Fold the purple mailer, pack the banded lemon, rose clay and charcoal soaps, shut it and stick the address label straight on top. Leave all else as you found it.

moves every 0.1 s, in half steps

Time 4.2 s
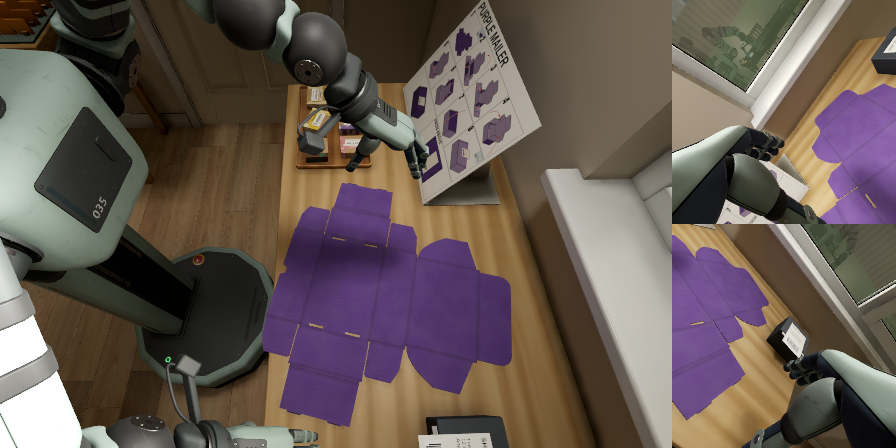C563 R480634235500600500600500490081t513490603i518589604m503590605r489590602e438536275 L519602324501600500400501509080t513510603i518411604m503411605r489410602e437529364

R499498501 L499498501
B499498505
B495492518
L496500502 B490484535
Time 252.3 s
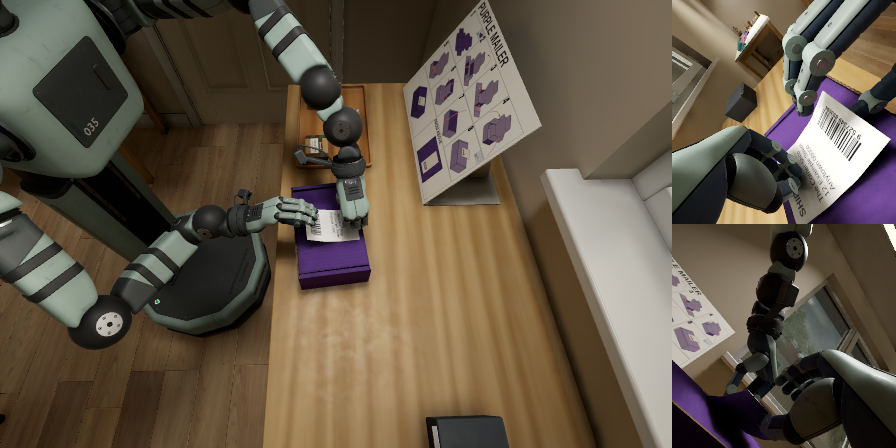C563 R486647327591541494541409497035t512516605i518563605m503563605r489564602e397649278 L507655330500600501474499597000t510465601i520462602m503460604r489458602e462578405

Rt500500499 L497516503t506470482i497516491m501510494
R499500501 L497516503t504481489i498509495m500507496
Rt500499500 L494516503t502488494i500504498m499505498
Lt501496497i502500500m498502500
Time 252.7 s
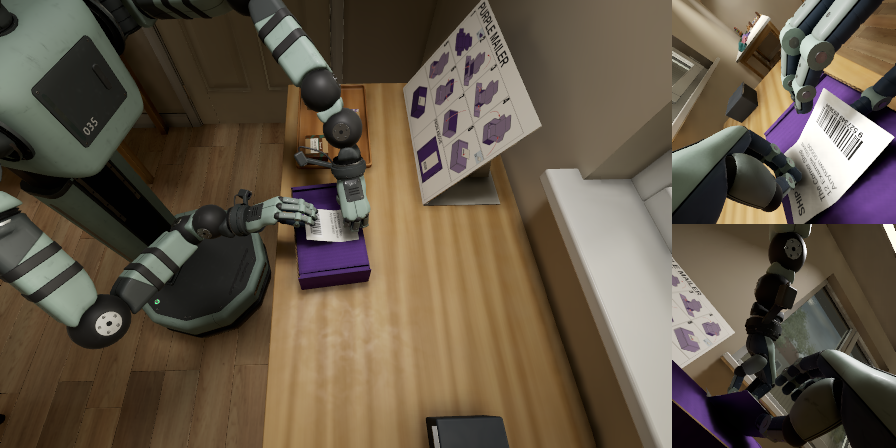C563 R486647327591541494541409497035t512515604i518563605m503563605r489564602e397649278 L507655330501600500474500597000t511463600i518465601m505460603r489458602e462579405

Lt500504501i502495503m498499502
Lt500509502i500492504m499497503
Rt500501500 Lm499496503
Li501494502m499496503
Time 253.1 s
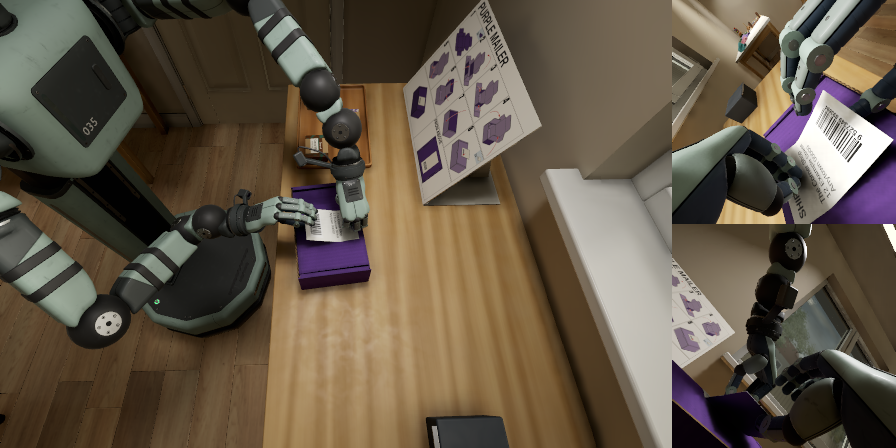C563 R486647327591541494541409497035t512515604i518563605m503563605r489564602e397649278 L507655330501600500474500597000t511470601i518462603m503461603r489458602e462579405

Li501495502
Lr500499500
L499516507t501501501i501492502m499492503r500496500
L499516507503498503500t501503502i501487503m499489503r500492500
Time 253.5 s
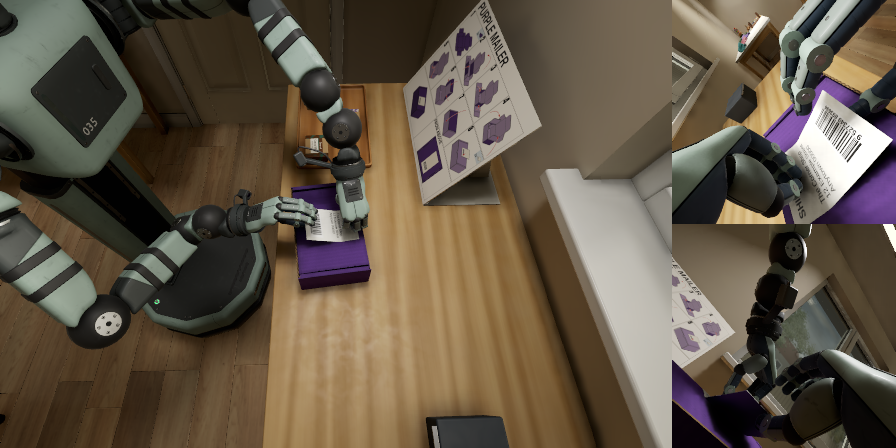C563 R486647327591541494541409497035t513515604i518563605m503563605r489564602e397649278 L507655330500600500474500597000t511471602i518461603m503460603r489456602e462579405

L499514507t501507502i501484502m499485502r500489500
L499514507t501505503i500485503m500487503r500493500
Lt501509502i500483502m500484502r500493500
Rt501501500 Lt501507502i500486502m501487502r500497500
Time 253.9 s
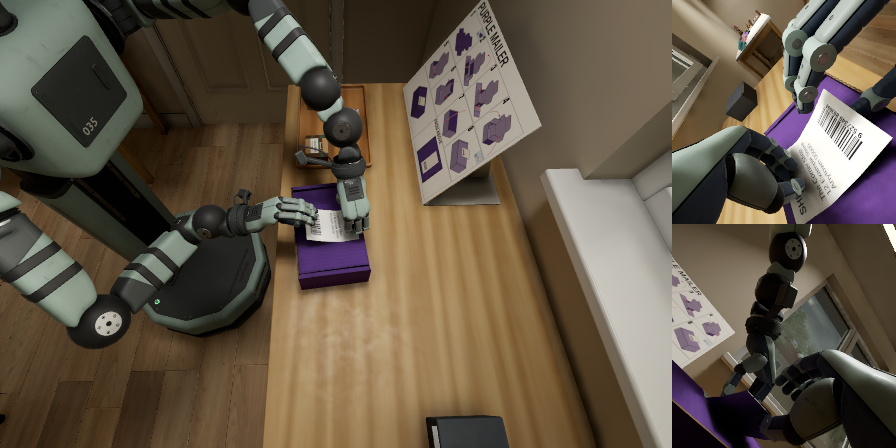C563 R486647327591541494541409497035t512515604i518563605m503563605r489564602e397649278 L507655330500600500473500596011t512472603i518449604m503448604r489446602e462578405

Lt501512502i499483501m501485502r500495500
L496516504503500503500t501511502i498486501m501489502r500498500
L496516504t501515502i498485501m501488502r500495500
Rt501500500 Lt500513502i498489501m501490502
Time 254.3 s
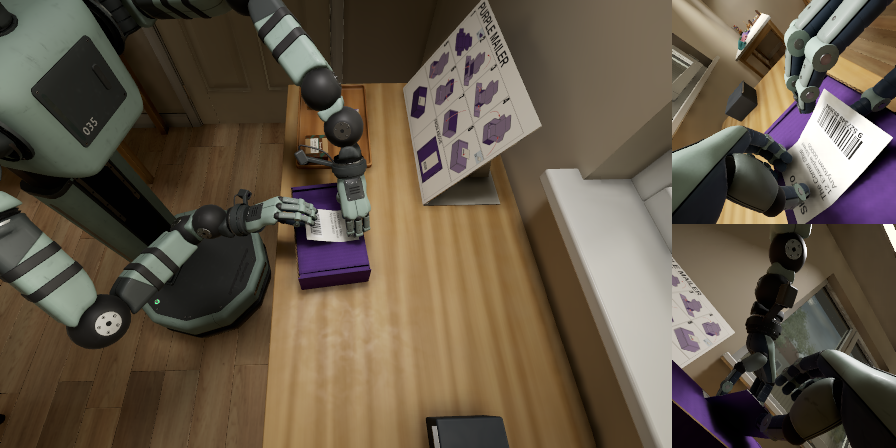C563 R486647327591541494541409497034t513516604i518563605m503563605r489564602e397649278 L507655330500600501473499596030t514480605i516437605m504439604r489441602e462578405

L496516504t500516500i499488500m500487501r500493500
Lm500490501r500496500
L496516504t499514499i500490499m500488501r500494500
Lt499505500m500489502
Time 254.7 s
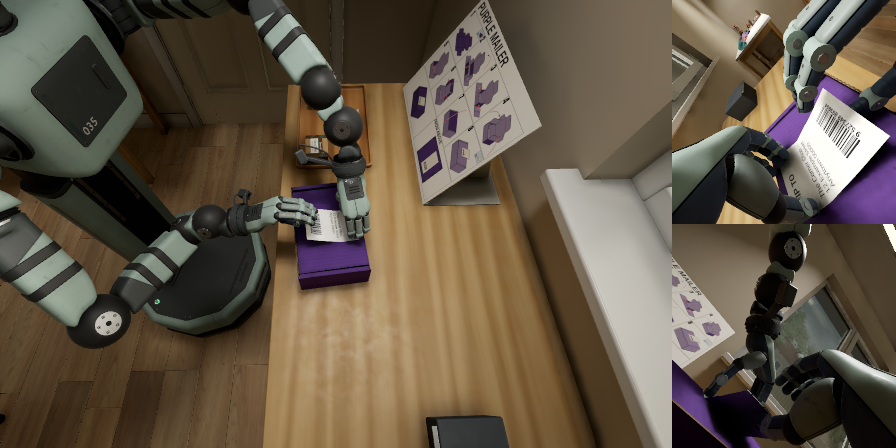C563 R486647327591541494541409497034t512516604i518563605m503563605r489564602e397649278 L507655331500600500473500596052t513495605i516428604m504433604r489435602e462578405

Rt501499500 Lt499497500i500493500m499489502
Lt500493500i500498501
Lt500495500i501502501m499493502
Lt501479497i501515500m500503501
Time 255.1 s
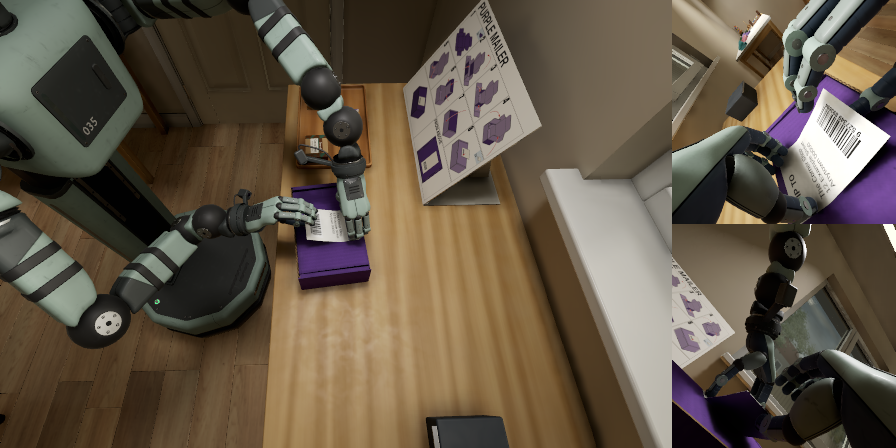C563 R486647327591541494541409497035t513515604i518563605m503563605r489564602e397649278 L507655331500600500473500596050t513491605i516425605m504432604r489433602e462578405

Lt503465491i501525497m500510499
Lt503462487i501529495m500512498
Lt499513502i501500501m500497502
Li501488502m499491503
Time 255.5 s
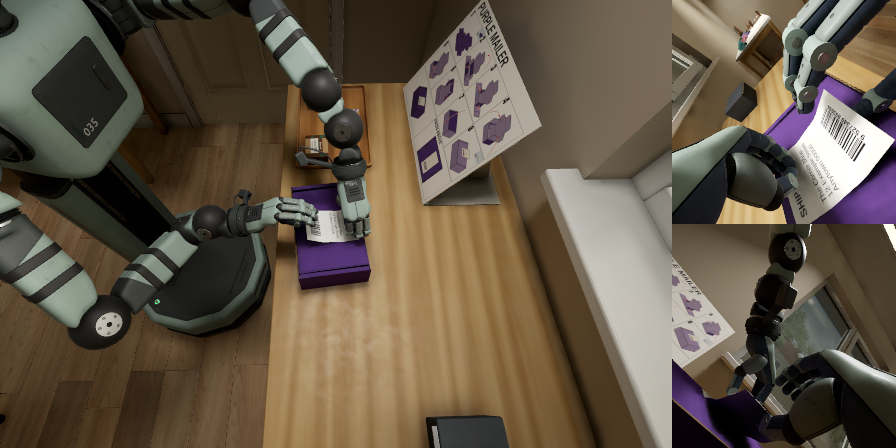C563 R486647327591541494541409497035t514515604i518563605m503563605r489564602e397649278 L507655330500600500473500596013t514469601i517446603m504440603r489433602e462579405

Rt499500500 L495512509m499489504
L496516504i500486502m499489503
Rt500501500 Lt500507500i500490501m500489502
Lt500505500i500490501m500489503
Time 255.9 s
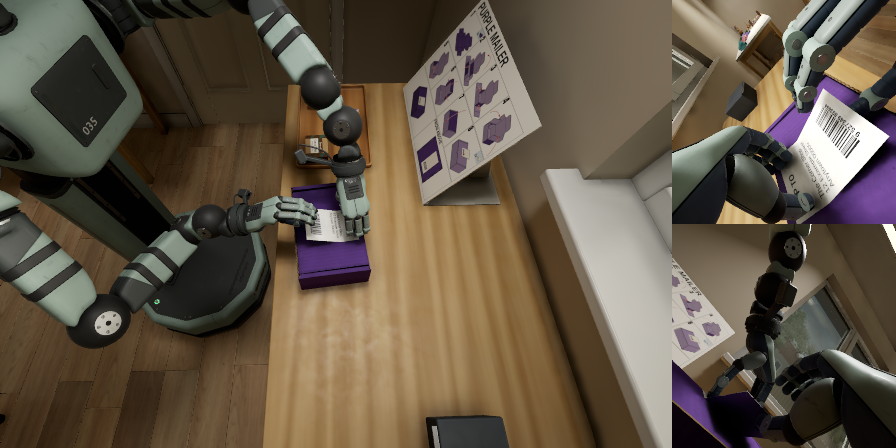C563 R486647327591541494541409497035t512515604i518563605m503563605r489564602e397649278 L507655331500600500473500596040t513489604i518436605m503435604r489433602e462578405

L499516501t500501500m500489502
Li500490500
Lm499490502
Rt501500500 L494516500t500499500i500494500
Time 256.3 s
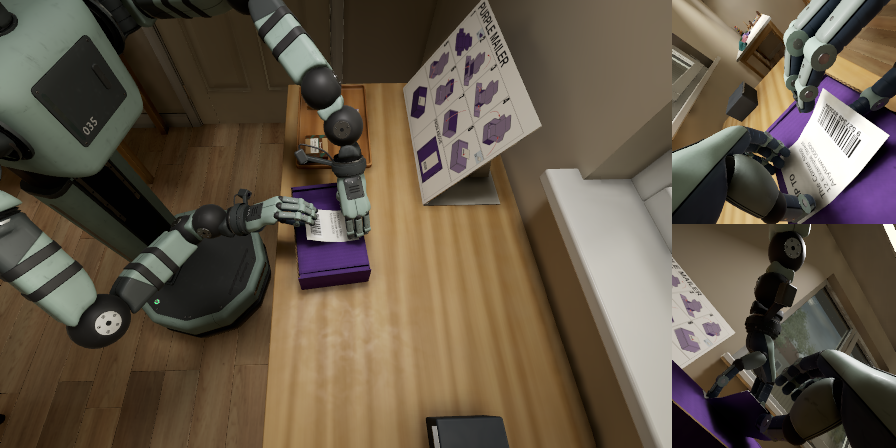C563 R486647327591541494541409497035t512516604i518563605m503563605r489564602e397649278 L507655331500600500473500596045t513489604i518428605m503434604r489433602e462578405

L492514500i500497500m499490503
L483514501i500499500
L474514498i500501500m500489503
L465514497i500504500
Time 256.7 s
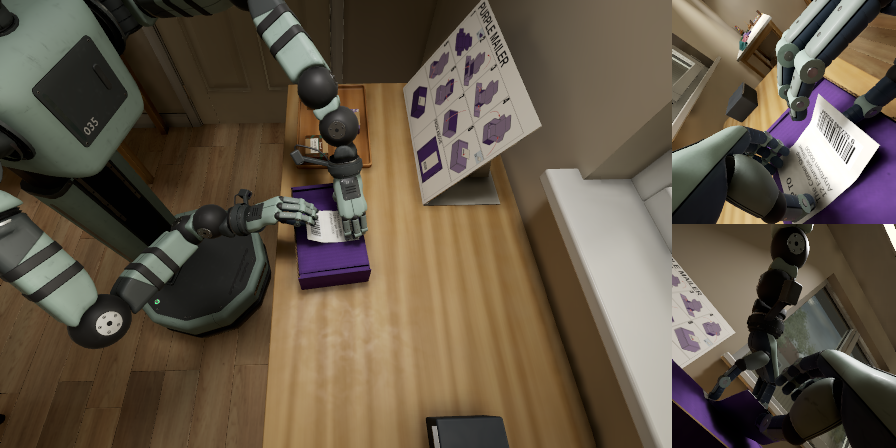C563 R486647327591541494541409497035t513516604i518563605m503563605r489564602e397649278 L505654330500600500472500596047t513489604i518427605m502431605r489433602e462577406

L459516497i500506500
L463516498m502494502
Lm503497502
Lm503500501
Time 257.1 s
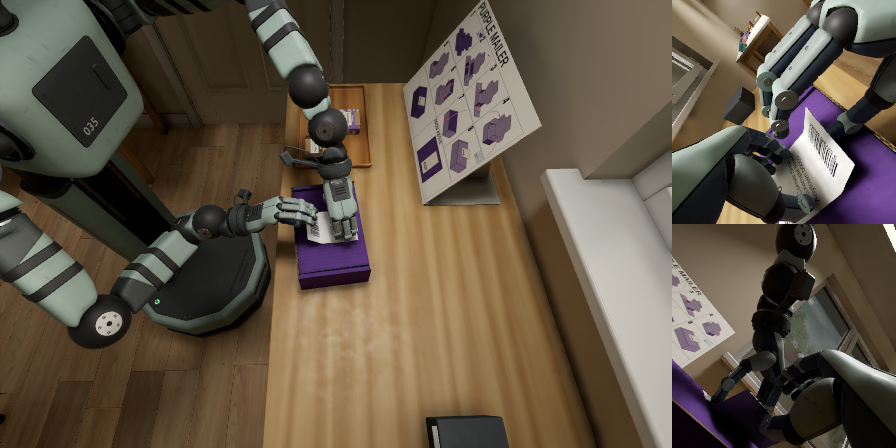C563 R486647327591541494541409497035t513515604i518563605m503563605r489564602e397649278 L501654330501600500472500596047t512488604i518432605m502426606r489433602e462575407

Lm503502501
Lt501500500m503503501
Lm502504501
L490520505m502505501
L490524505t502499500m501506500
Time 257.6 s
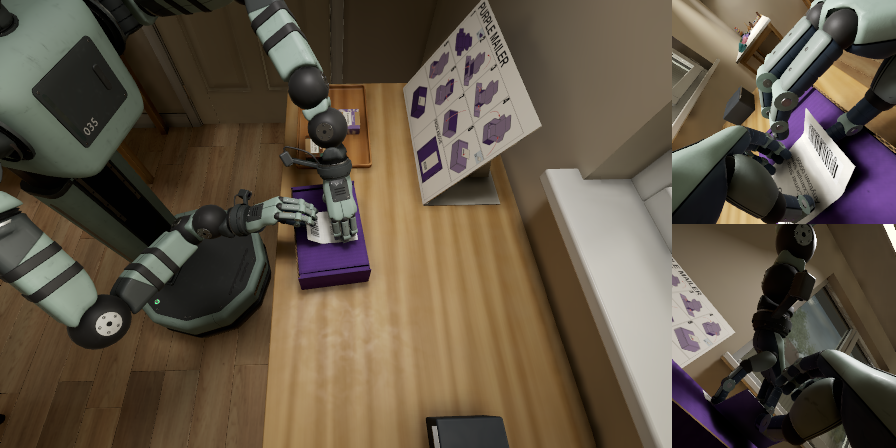C563 R486647327591541494541409497035t513515605i518563605m503563605r489564602e397649278 L501654329501600500473501596047t512489604i518433605m504427606r489433602e462575407

Lm501507500
Lm501508500
hold
Lm500508501
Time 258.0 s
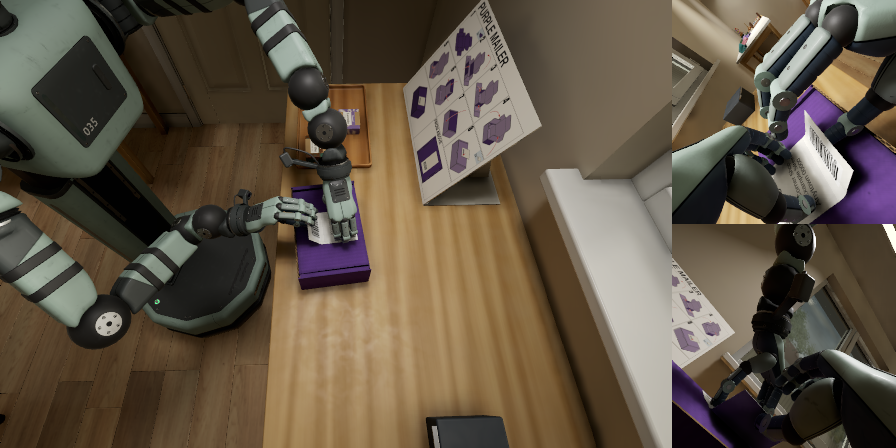C563 R486647327591541494541409497035t513515604i518563605m503563605r489564602e397649278 L501655329501600499473501596046t512490604i518433605m504429605r489433602e462576407

Lm500509500
hold
R497500500 L492524509t502497500m500509500
R492500500e489508503 L492526509t502497501
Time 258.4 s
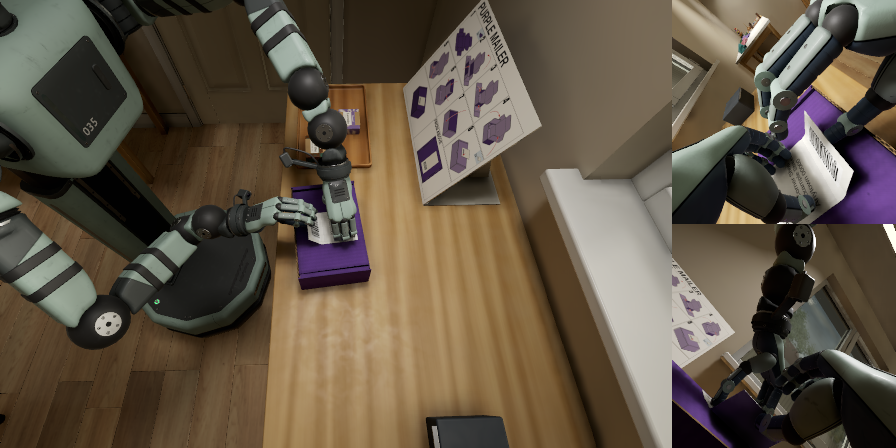C563 R486647327591541494541409497035t513515604i518563605m503563605r489564602e397649278 L501655329501600499473501596043t512489604i517433605m504434605r489433602e462576407

R489500500e480512503
R489502498e482512502
R489502498e486508500
R490500499
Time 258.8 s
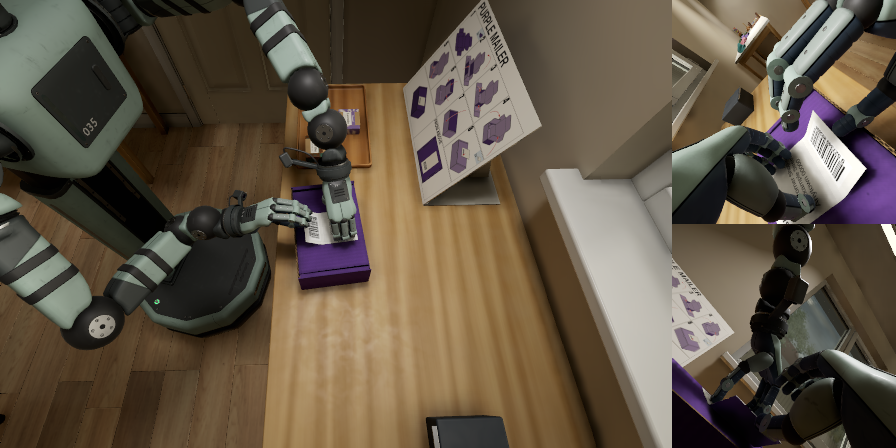C563 R483647327591541494541409497035t513515604i518563605m503563605r489564602e393651278 L501655329500600500473500596043t512489605i518433605m504434605r489433602e462576407

R489500500 Lt503497500m499504501
R489502500
R487502499 Li500501501m499503501
R490500499e487506502
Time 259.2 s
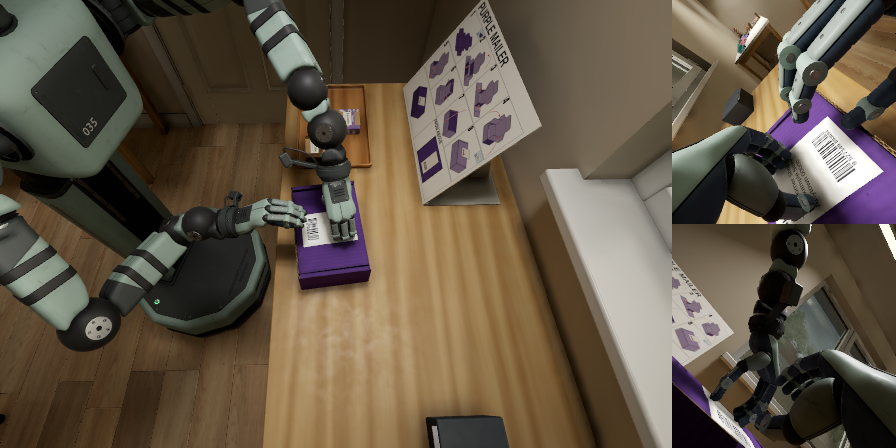C563 R481648326591541494541409497035t513515604i518563605m503563605r489564602e392651277 L500655329500600500473500596042t513488605i517433606m503435605r489433602e462576407

R490500499e483508503 Lm500502501
R489502500e482508505
R490502499e486506503 Lm500501501
Lt501499499i501500499
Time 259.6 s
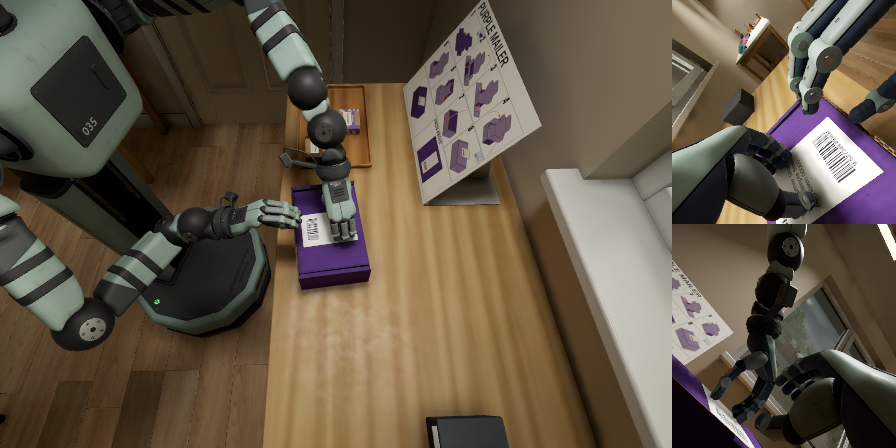C563 R478648326591541494541409497035t513515604i518563605m503563605r489564602e388653278 L500655329501600499473501596040t514487605i517433606m503435605r489433602e462576407

Lm500500501
Lt500500499
hold
Lm500499502
L495526509
R501500501 Lt499500500i499500500
Lm500498502
Lt499501501
Li500499501m501497503
Lt498501501
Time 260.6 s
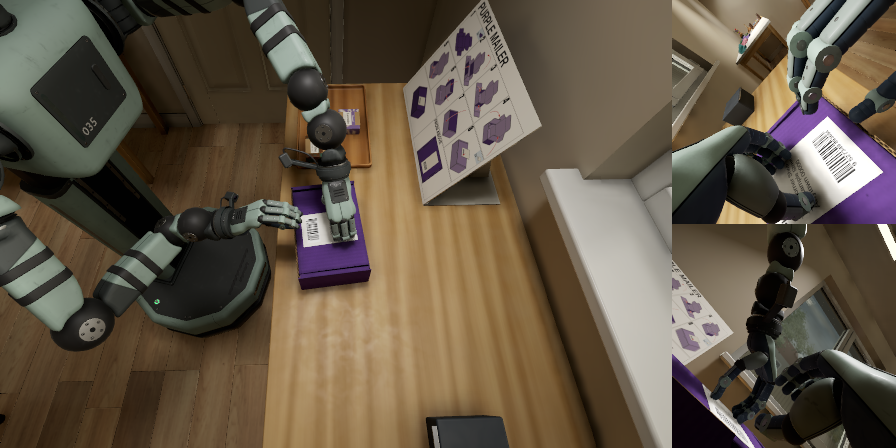C563 R479648326591541494541409497035t513515604i518563605m503563605r489564602e388653278 L500655329501600499473501596041t514487604i518433605m503435605r489433602e462576407

R498498496 Lm501496503
R488490478
R480484454 Lt498502500i499499500
R481480435501500501500 Lt497502500m500495502
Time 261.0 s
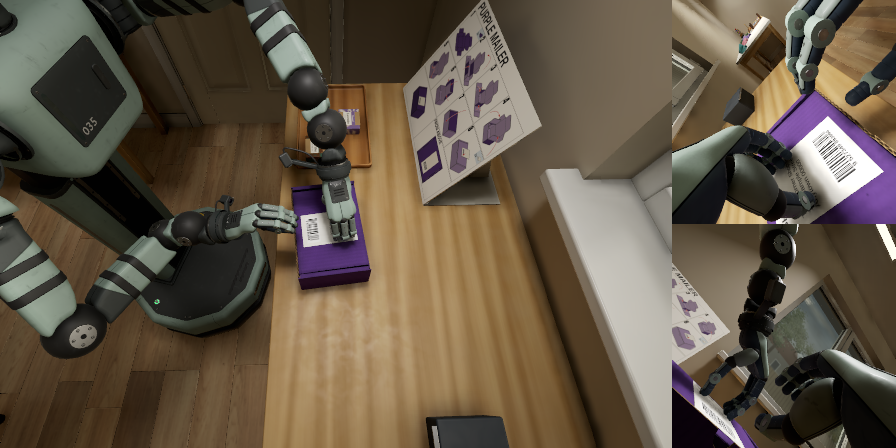C563 R476646321591541494541409497035t513515604i518563605m503563605r489564602e386650273 L501655329501600499473501596041t514487605i518433606m503434605r489433602e462576407

R488480425502498504500 Lt497503500
R496480417500492508500
R500482412500486511500e456404409 Li500499500
R503482404502480516500e444382411 Lm501494503
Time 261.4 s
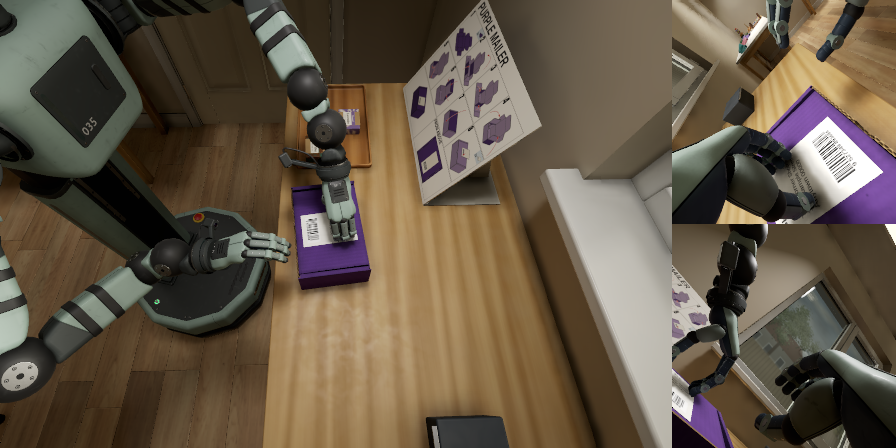C563 R475642304589546499546411499035t513515604i518563605m503563605r489564602e378635256 L500655329500600499473501596041t513488605i517433606m503434605r489433602e462576407

R507484399502478521500 Lt497503500
R509486409502480521500 Lm501493503
R510490425503482520500
R511494439502482518500
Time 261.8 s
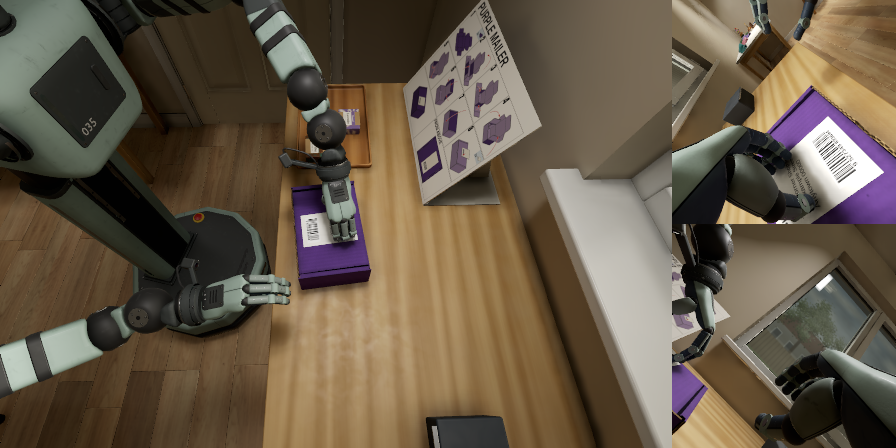C563 R475640285580558512558419504035t513515604i518563605m503563605r489564602e368612244 L500655329501600499473501596042t512489605i517433605m503435605r489433602e462576407

R512494443502484516500 Lm501492503
R507496463502490510500 Lt498502499
Lt499502499m501491502
hold
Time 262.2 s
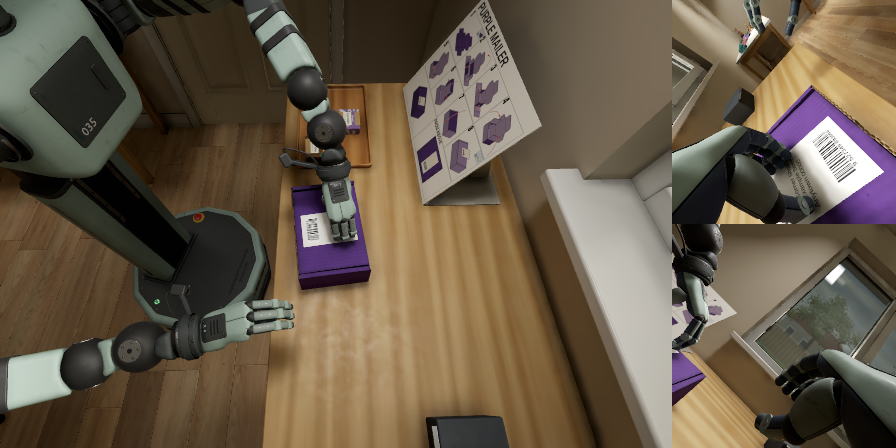C563 R476639277575564518564423508035t513515604i518563605m503563605r489564602e365605242 L501655329501600499473501596044t511490604i518433605m504434605r489433602e462576407

Lt501499500
Lm500491503
Lt502498501m500491503
L483526506
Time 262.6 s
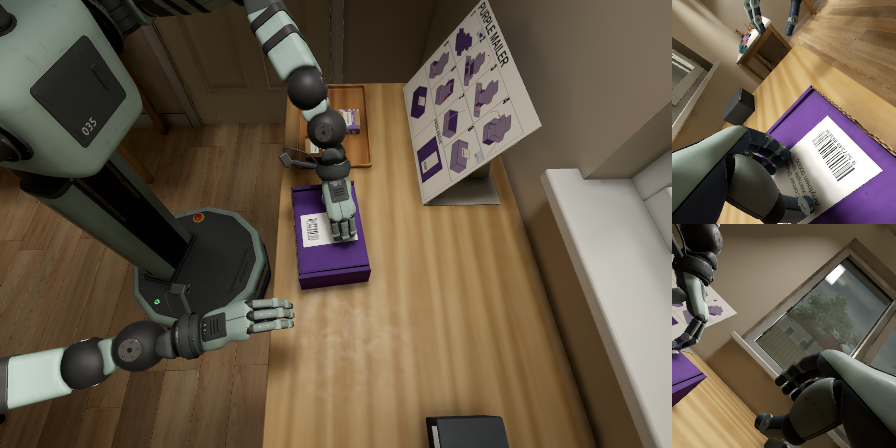C563 R476639277575564518564423508035t513515604i518563605m503563605r489564602e365605242 L500655329501600499473501596044t511489604i518432605m504433605r489433602e462576407

L466524504507502504500
L452524501509502505500t502499500
L443522502i501501500m501493503
L443522502507502507500m502495503
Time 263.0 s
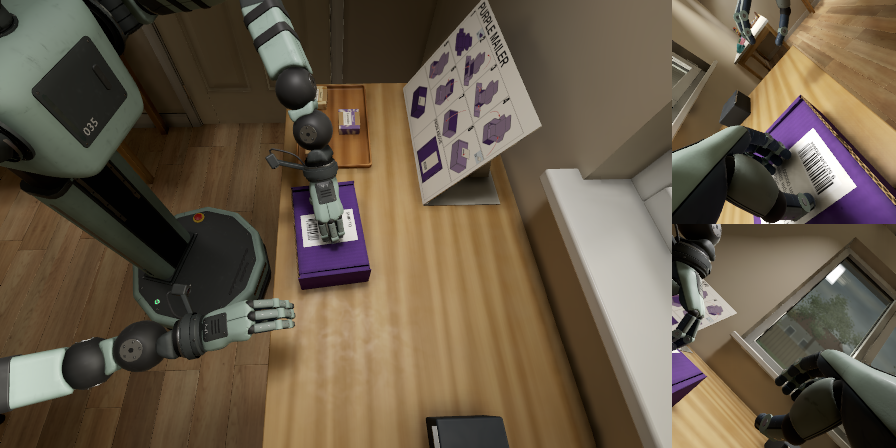C563 R477639277575564518564423508035t513515604i518563605m503563605r489564602e365605242 L493655328501600500472500596045t513488605i518432606m502427606r489433602e461573408

L448522500i500501500
L455522501m503499502
L462522503m503501502
L470522505507504507500t500501500m504503502
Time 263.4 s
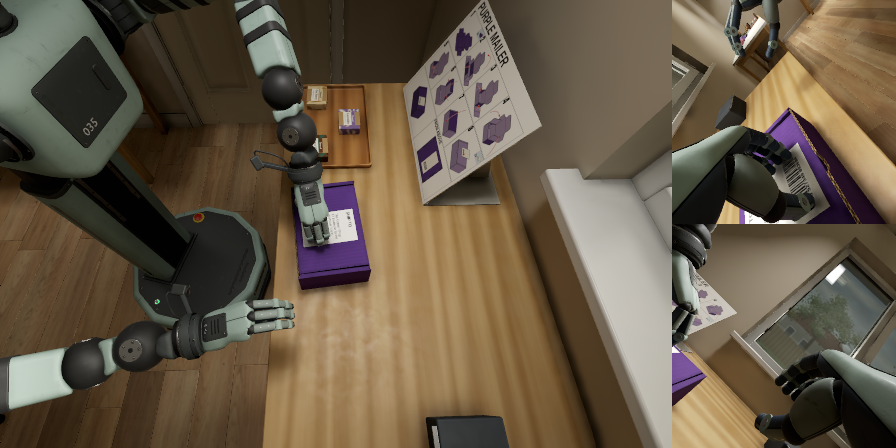C563 R477639277575564518564423508035t513515604i518563605m503563605r489564602e365605242 L487655327500600500473500596046t513488604i518433606m502426606r489433602e461572409

L478520506m504504501
Lt500499500i500501500m502503500r500501500
L487522507m500505499
Lm500505500
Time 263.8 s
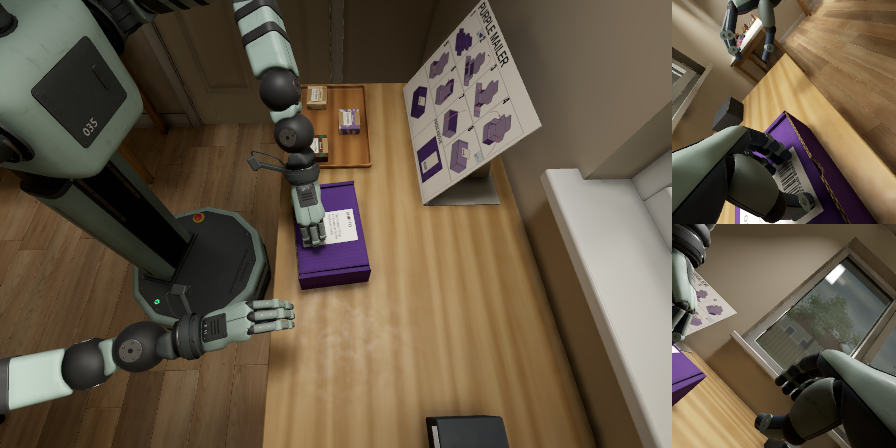C563 R477639277575564518564423508035t513515604i518563605m503563605r489564602e364605242 L486655327500600501474499596044t513488605i517434605m503428605r489433602e461571408

hold
L490520510m501505501
L490522510
Lt499498500i500502500r500502500
L490522510507500504500
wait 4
Lm501502501
L492524512t501494499i500504499
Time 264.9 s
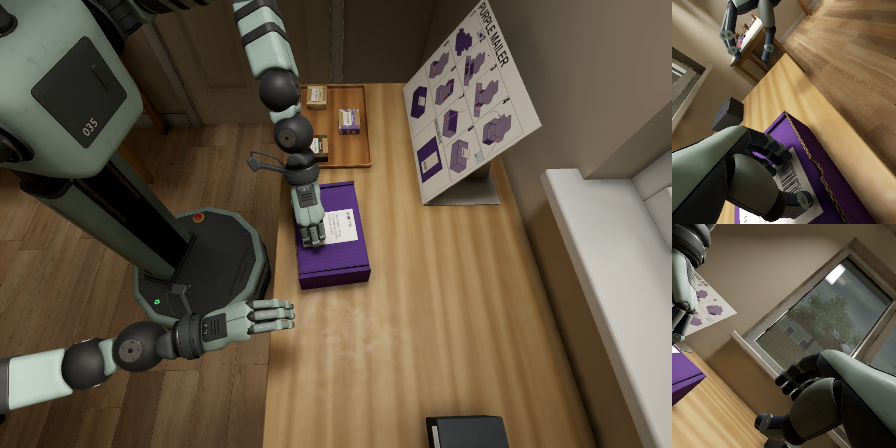C563 R477639277575564518564423508035t513515604i518563605m503563605r489564602e365605242 L486655327500600501473499596042t512486605i517434605m503428605r489435602e461571408

Lt501484497i500509499m501505500
L492522512t502475493i500515497m501508499
Lt502480494i500513498m501510500
L492522512t499514503i500494501m501508502
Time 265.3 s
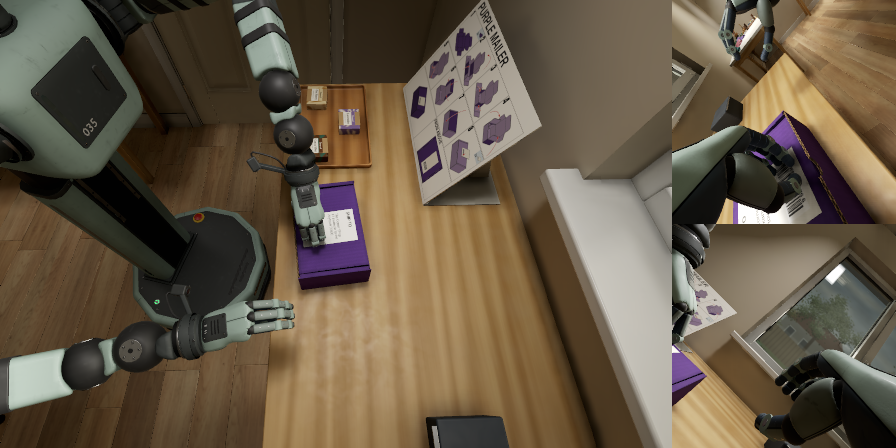C563 R477639277575564518564423508035t513515604i518563605m503563605r489564602e365605242 L485656327500600501474499596013t514464599i517447603m503431603r489435602e461571408

Lt499519505i500491502m500502502r500503500
L493522513i500492502m500504502
Lt500503501i500500501m500507502r500505500
Lt499500500i500498501m501508502r500502500
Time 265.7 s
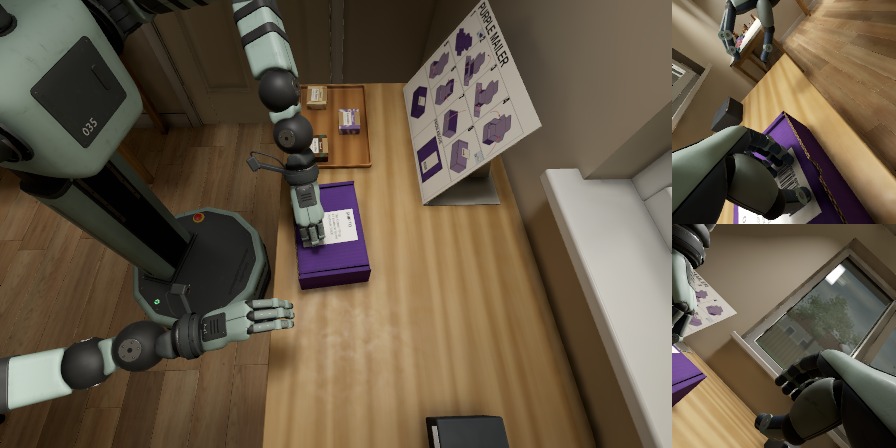C563 R477639277575564518564423508035t513515604i518563605m503563605r489564602e365605242 L485655327500600501474499596033t513482604i517441605m503431604r489439602e461571408

Lt500489498i500503500m501502501r500502500
Lt502475492i500511497m501506499
L493524513t504466485i500518494m501510499
Lt503475488i500517494r500501500
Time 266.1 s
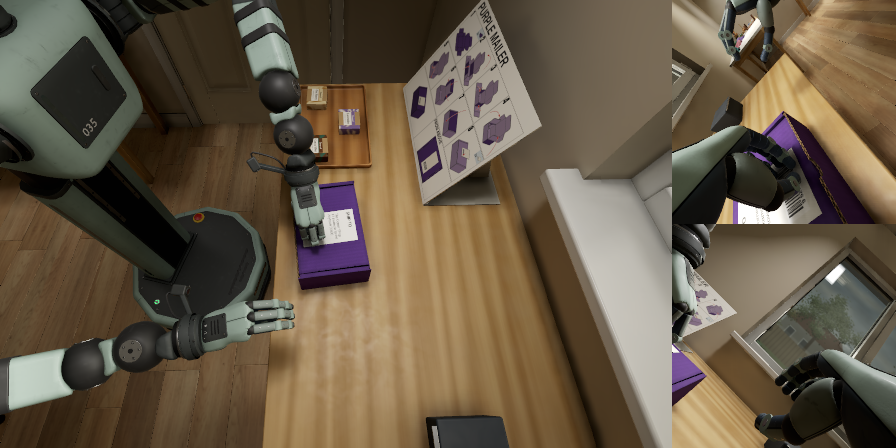C563 R477639277575564518564423508035t513515604i518563605m503563605r489564602e365605242 L485656327500600501474499596004t514460598i517451603m503434603r489440602e461572408

Lt501492497i500507498
Lt498523508i500490503m500505503
Lt499520508i500494503m499498503r501503500
L495522511m500501502r501505500
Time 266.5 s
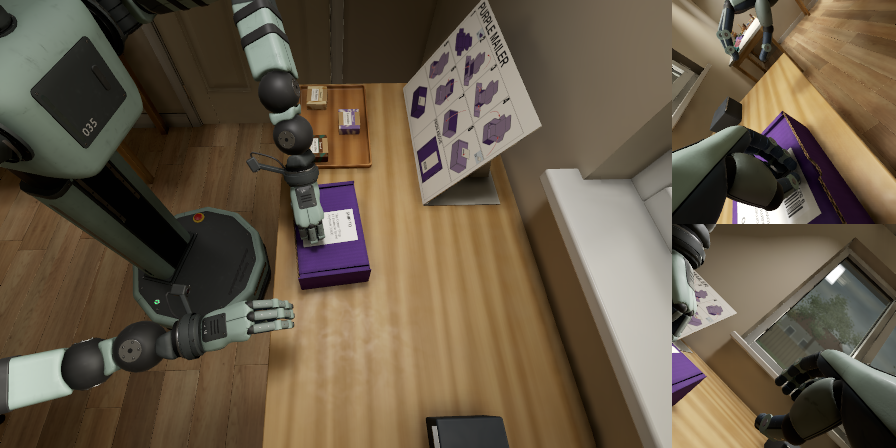C563 R477639277575564518564423508035t513515604i518563605m503563605r489564602e365605242 L485656327500600502474498597012t513470603i518449604m504441603r489441602e461571408

Lt500502502i500500502m500504502r500505500
Lm500508502r500505500
L495524511t500494499i500501500m500500501r500504500
Lt502477491i500511496m500504499r500503500
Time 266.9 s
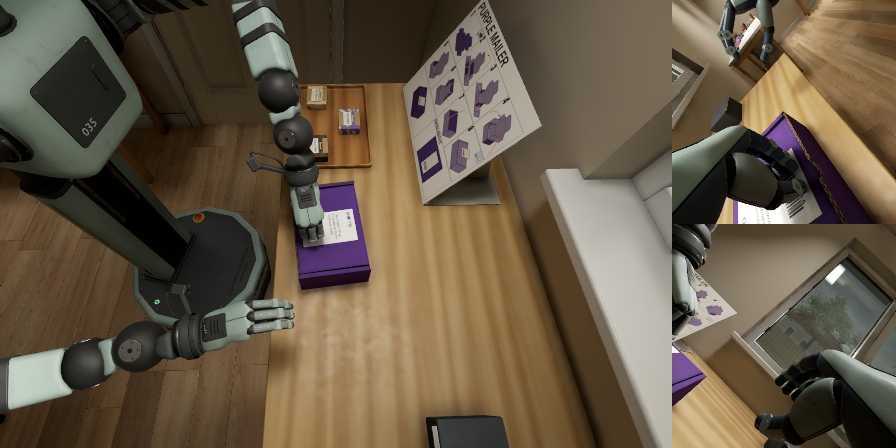C563 R477639277575564518564423508035t513515604i518563605m503563605r489564602e365605242 L485655327499600502474498596012t513473605i517451605m504445604r490447602e461571408

L496522513t505464481i499519491m500507497r500504500
Lt505467479i499520490m500509497
Lt505476483
L500498503500500500500t506482488i498516492m500505499r500502500
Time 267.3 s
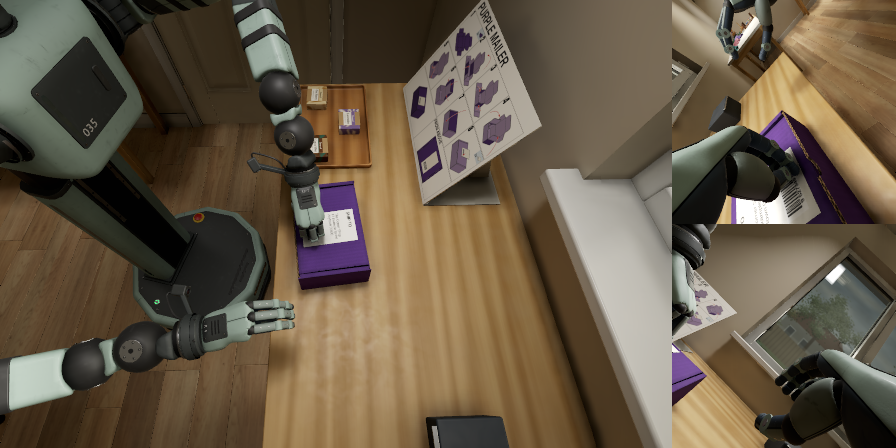C563 R477639277575564518564423508035t513515604i518563605m503563605r489564602e365605242 L485656327499600502474497596000t511452597i518458602m503449602r490451601e461572408

L500498503t506482488r500502501
Li499514493m501506499
Lt507481487i499515493m501507498r500502500
Lt507481486i499515492
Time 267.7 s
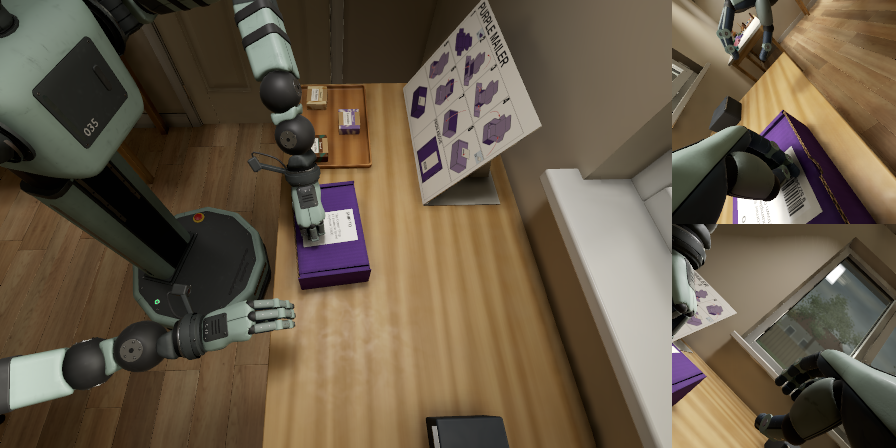C563 R477639277575564518564423508035t513515604i518563605m503563605r489564602e364605242 L486656327499600502474498596000t511452598i517459602m503449603r490453602e461571408

Lt506481487i500514493r500502500
L496506504499500499500t501515506i501493504m500497502r500501500
L495512506t501511505i502496503m500500502r500503500
L495512506497500500500i503498502m500501502r500504500
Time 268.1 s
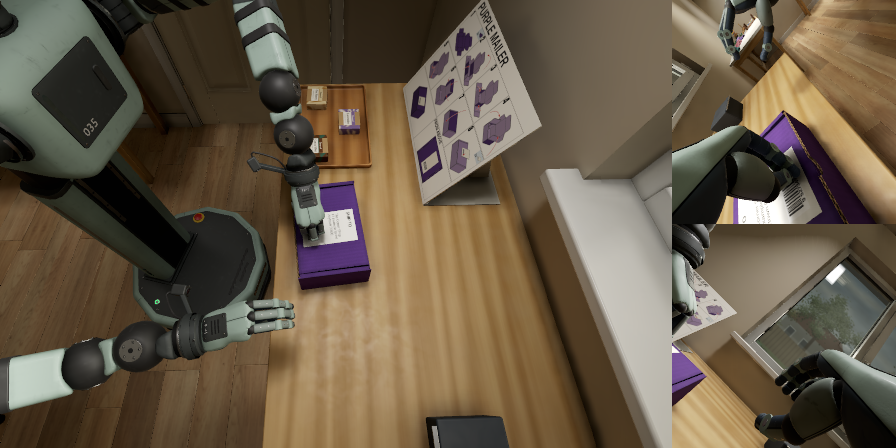C563 R477639277575564518564423508035t513515604i518563605m503563605r489564602e364605242 L485656327500600501474499596000t509459601i517459604m503449604r490455602e461571408

Lt502505502m500502502r500503500
Lm500503501
L495514506m500503501
Lt501503501m500503501
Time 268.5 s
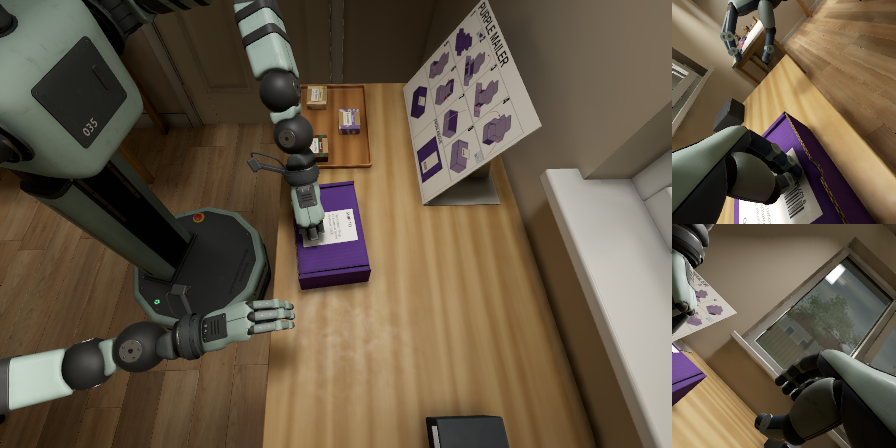C563 R477639277575564518564423508035t513515604i518563605m503563605r489564602e365605242 L486655326500600500474501596000t509461602i519460604m503452604r490458602e461572409

L507516510t501508501m500503501
L526518513m500503501
L544518517504498501500m500503501
L551518518t502505501m500502502
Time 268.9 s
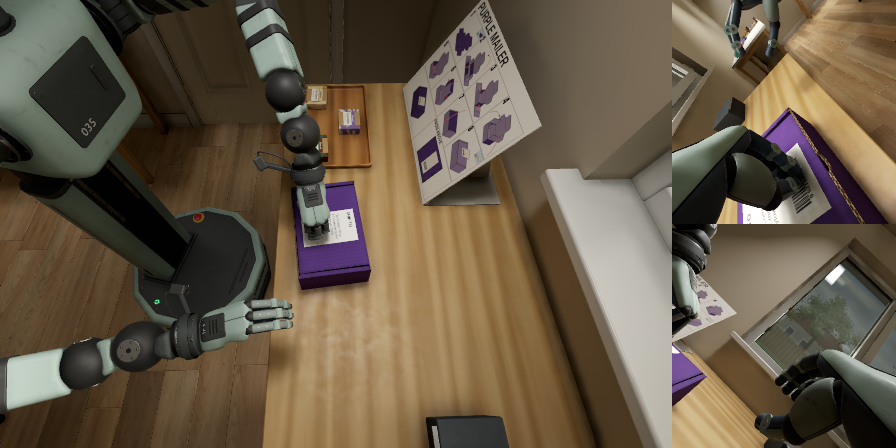C563 R476639277575564518564423508035t513515604i518563605m503563605r489564602e365605242 L489655327500600500474500597000t510468602i519461604m503458604r490458602e461573408

L550520517t502493497i499502500m500499500
L549520515t504478490i498510496m500502498
L546520516t505467480i498516490m500505496
L543520516t507468480i499516489
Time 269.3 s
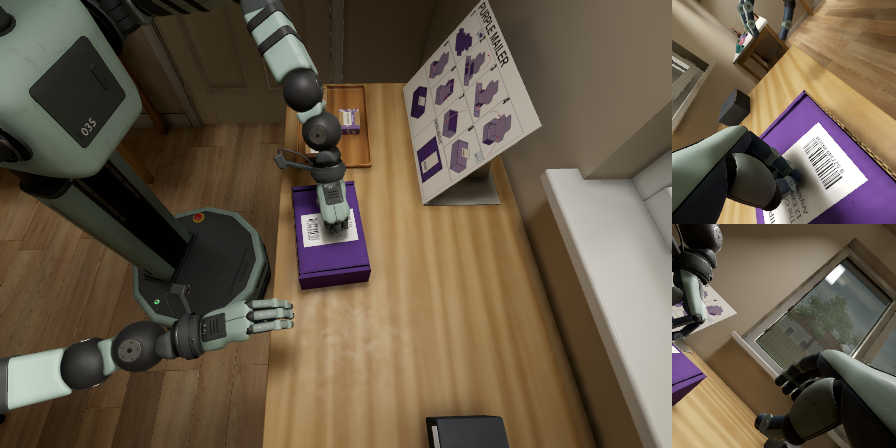C563 R476639277575564518564423508035t513515604i518563605m503563605r489564602e365605242 L499655329499600500474500596000t509463601i516465603m503459602r490459601e461575406

L536518514503500500500t509471482i499515490
L532518513t508473483m502506498
L526518513
L522518512
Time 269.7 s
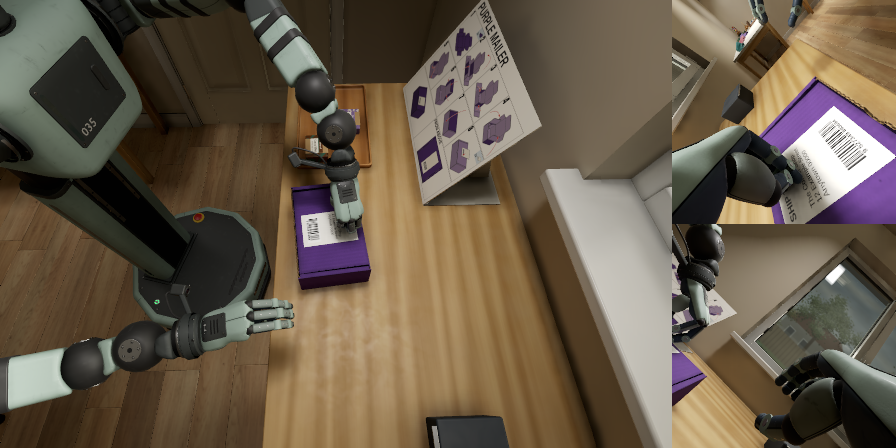C563 R476639277575564518564423508035t513515604i518563605m503563605r489564602e365605242 L505656330500600501474499597000t511459600i517467601m503459601r490461601e462577405

L517520511t507475484i498513492m501507498
L512520511
Lt506479488i499509495m501506499r499497501
Lt504492497i500499499m500501501r499495501
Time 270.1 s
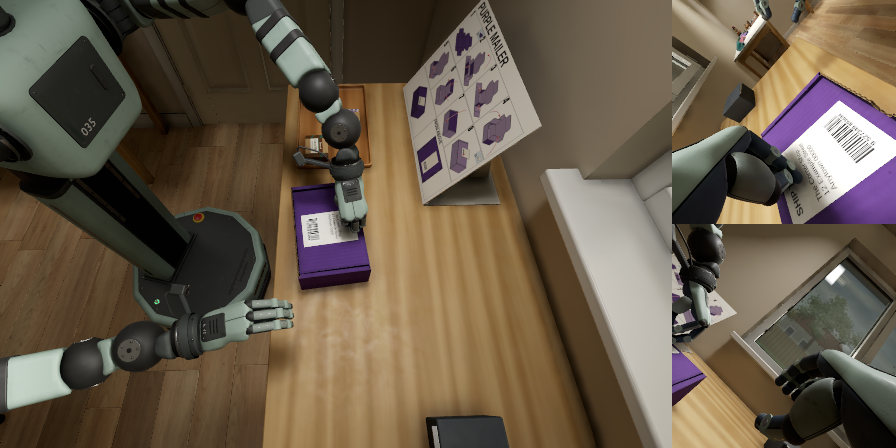C563 R476639277575564518564423508035t513515604i518563605m503563605r489564602e365605242 L506655330500600501474499597000t511459600i517467602m504458602r490460601e462578404

L506520508t502508503i501487503m500494503r500495500
Lt502511504i501486503m500493503r500495501
L503518508i501487503r500493501
L502518507t502511505i501489504
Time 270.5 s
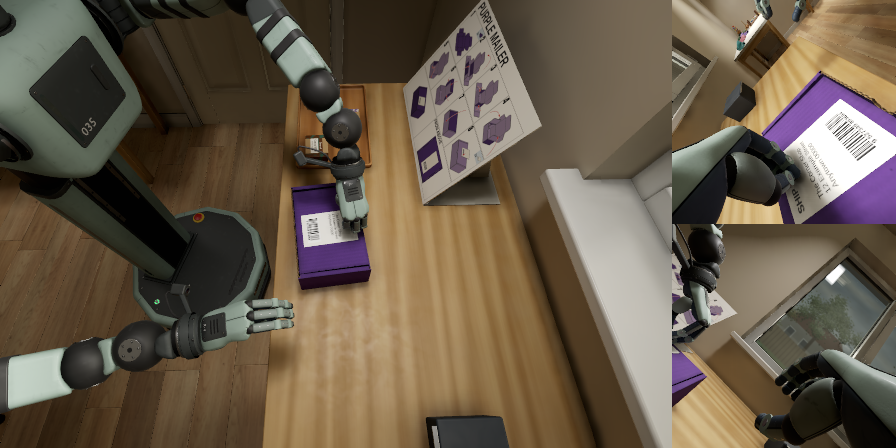C563 R476639277575564518564423508035t513515604i518563605m503563605r489564602e365605242 L507655330500600501474499596000t511459600i518461602m504457602r490455601e462578404

Lt501514504i501487504m499491504r500492501
Lt501515504i502487505r500492501
Lt500515503i502487504r500493501
Li502488504m499492504
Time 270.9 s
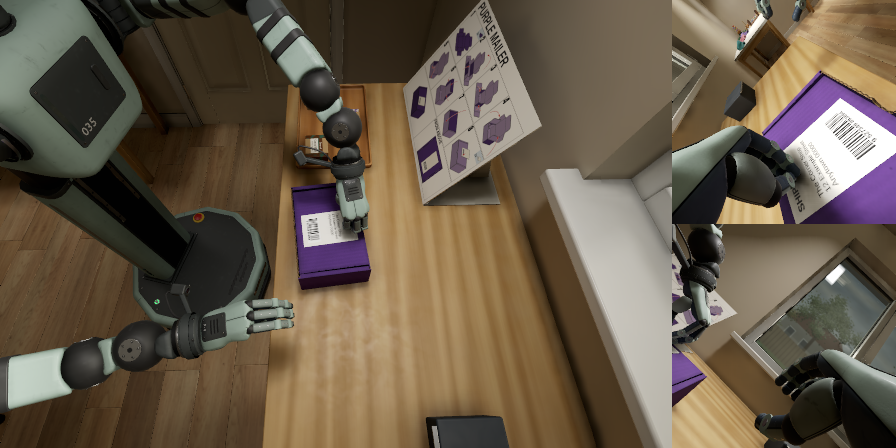C563 R476639277575564518564423508035t513515604i518563605m503563605r489564602e365605242 L507655331500600501474499596000t510462600i518460602m503455602r490448601e462578404

Lt501516503i502483505m499487505r500493501
L500520503503500503500t501515503i501481505m500485505r500493501
L499520504t502514503i500480504m500485505
L499520504i500480503m500486504r499500500
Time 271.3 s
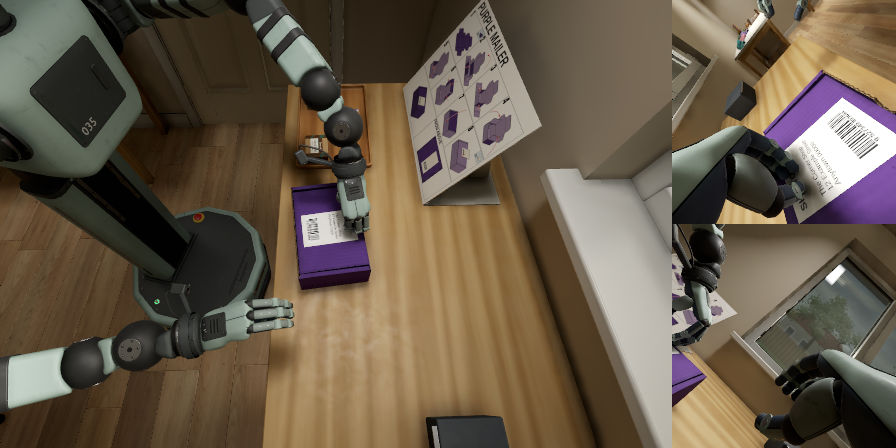C563 R476639277575564518564423508035t513515604i518563605m503563605r489564602e365605242 L507655331500600501473499596011t512476603i518453604m503450604r490441603e462578404

Lt502510502i499477502m501483504r500501500
L499520501t502510501i499477501m501482503
Lt501508501i499479501m501482503
L496520502t501505501m500484503r500499500
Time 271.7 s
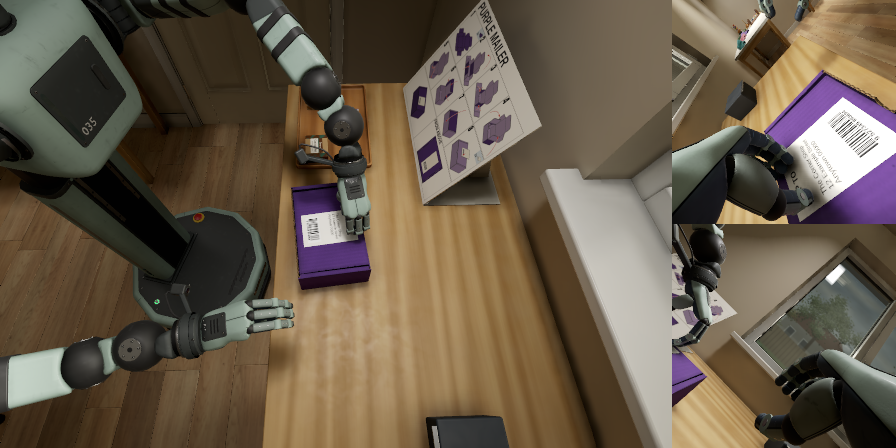C563 R476639277575564518564423508035t513515604i518563605m503563605r489564602e365605242 L508655331500600501473499596032t514485605i517439605m504441604r490441603e462578404

L496518502t501505501i498483500m500482502r500495500
L497518500t500504500i499486499m500483502
Lt500506500i499486499m500481501r500493500
Lt499506499i499492499m500482501
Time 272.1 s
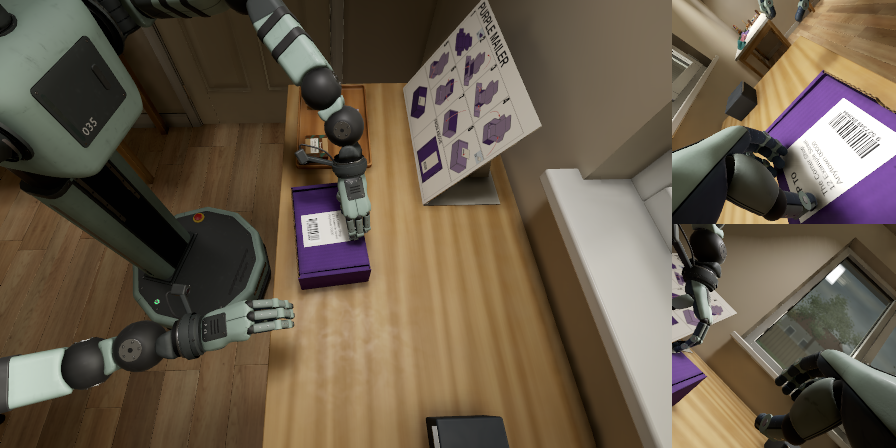C563 R477639277575564518564423508035t513515604i518563605m503563605r489564602e365605242 L508655331500600501473499596048t514489605i516423604m504434604r490436603e462578404

Li501506501m499483501
L496518504t499496499i502506501m499493502
Lt500480497i502513501m500503501
Lt502465491i501520499m500510500
